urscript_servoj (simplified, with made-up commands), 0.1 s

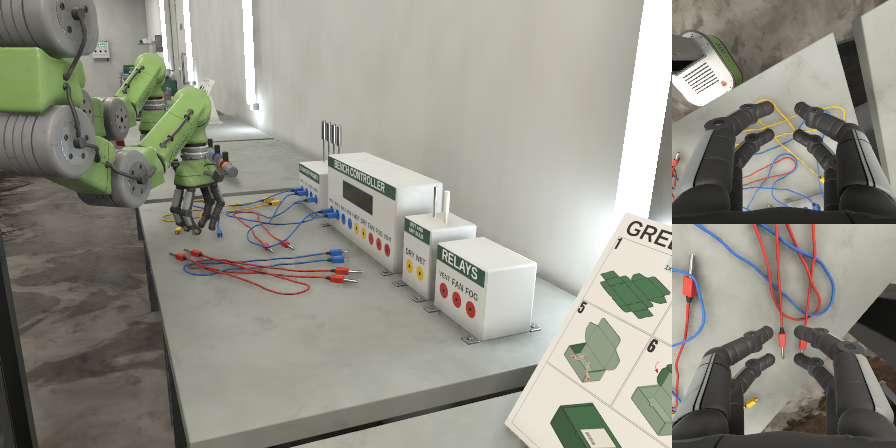R joints -56 -8 57 63 120 148 -34, 317 156 80, 0 0 -100, -86 -51 0, 22, tips 18 -19 147, 18 19 146, -18 19 146, -18 -19 147. L joints 64 -14 81 47 64 -153 -118, 267 577 146, 0 0 -100, 48 88 0, 22, tips 18 19 147, 18 -19 147, -18 -19 147, -18 19 147. Torso joints 762. Base. Camera 161 -1106 454, 34 90 -29, 93 -36 0
right: servoj([-0.9817, -0.1337, 0.9891, 1.1077, 2.0929, 2.5784, -0.5994])
right: rq_move(210)
right: set_thumb([0.018, -0.019, 0.147])
right: set_index([0.018, 0.019, 0.146])
right: set_middle([-0.018, 0.019, 0.146])
right: set_ring([-0.018, -0.019, 0.147])
left: servoj([1.1132, -0.2411, 1.4174, 0.8268, 1.1237, -2.6736, -2.0599])
left: rq_move(211)
left: set_thumb([0.018, 0.019, 0.147])
left: set_index([0.018, -0.019, 0.147])
left: set_middle([-0.018, -0.019, 0.147])
left: set_ring([-0.018, 0.019, 0.147])
set_torso([0.762])
set_base([0.000, 0.000, 0.0000])

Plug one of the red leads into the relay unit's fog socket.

right: servoj([-0.9858, -0.1205, 0.9607, 1.1142, 2.1090, 2.5585, -0.5791])
right: rq_move(209)
right: set_index([0.018, 0.020, 0.146])
right: set_ring([-0.018, -0.019, 0.146])
left: rq_move(212)
set_base([0.000, 0.000, -0.0001])
